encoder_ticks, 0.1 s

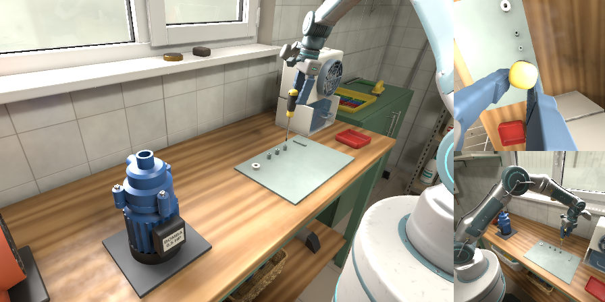R joints 10 42 79 9 58 83, 674 -87 214, 3 12 -99, 99 -14 2, 30. Torso joints 271. Base. Camera -127 487 539, 81 -31 -50, -35 -94 3
2167,2526,2947,2145,2712,2994,30,271,0,0,2048

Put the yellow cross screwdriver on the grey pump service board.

2168,2529,2948,2146,2710,2992,0,271,0,0,2048
